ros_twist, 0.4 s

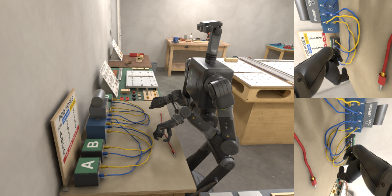R 278 -160 98, 16 -71 -69, 97 25 -3, 13, tips 17 27 106, 18 66 108, 6 43 74, -10 40 66, -22 39 60. L 292 224 85, 28 68 -68, -92 40 2, 12, tips 18 -28 106, 17 -67 108, 6 -44 74, -10 -41 66, -22 -40 59. Base. Camera 483 1093 784, -10 -90 -43, -99 9 5

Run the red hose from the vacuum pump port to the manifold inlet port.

right_twist: {linear: {x: -0.148, y: -0.119, z: -0.108}, angular: {x: 0.12, y: -0.05, z: -0.53}}
right_gripper: {position: 0.013}
right_thumb: {thumb_x: 0.000, thumb_y: 0.000, thumb_z: 0.000}
right_index: {index_x: 0.000, index_y: 0.000, index_z: 0.000}
right_middle: {middle_x: 0.000, middle_y: 0.000, middle_z: 0.000}
right_ring: {ring_x: 0.000, ring_y: 0.000, ring_z: 0.000}
right_little: {little_x: 0.000, little_y: 0.000, little_z: 0.000}
left_twist: {linear: {x: -0.162, y: 0.010, z: -0.082}, angular: {x: -0.14, y: -0.03, z: 0.45}}
left_gripper: {position: 0.013}
left_thumb: {thumb_x: 0.000, thumb_y: 0.000, thumb_z: 0.000}
left_index: {index_x: 0.000, index_y: 0.000, index_z: 0.000}
left_middle: {middle_x: 0.000, middle_y: 0.000, middle_z: 0.000}
left_ring: {ring_x: 0.000, ring_y: 0.000, ring_z: 0.000}
left_little: {little_x: 0.000, little_y: 0.000, little_z: 0.000}
cmd_vel: {linear: {x: 0.000, y: 0.000}, angular: {z: 0.000}}
